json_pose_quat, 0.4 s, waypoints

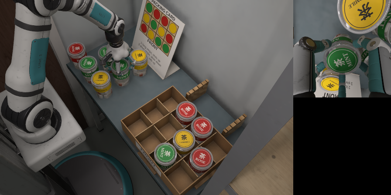R 480 165 153, 0 0 -100, 58 81 0, 85, tips 0 -50 147, 48 -15 147, 29 41 147, -30 41 147, -48 -15 147. Base. Camera 121 -552 1155, 30 43 -85, 80 -60 -2
{"arm": {"position": [0.480, 0.165, 0.153], "rotation": [0.000, -0.306, -0.952, 0.000], "gripper": 0.085, "thumb": [0.000, -0.050, 0.147], "index": [0.048, -0.015, 0.147], "middle": [0.029, 0.041, 0.147], "ring": [-0.030, 0.041, 0.147], "little": [-0.048, -0.015, 0.147]}, "base": [0.000, 0.000, 0.000]}

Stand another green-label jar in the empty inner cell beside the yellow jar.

{"arm": {"position": [0.479, 0.109, 0.200], "rotation": [-0.001, -0.295, -0.955, -0.002], "gripper": 0.068, "thumb": [0.000, -0.038, 0.144], "index": [0.031, -0.010, 0.143], "middle": [0.019, 0.026, 0.143], "ring": [-0.020, 0.027, 0.142], "little": [-0.031, -0.010, 0.143]}}
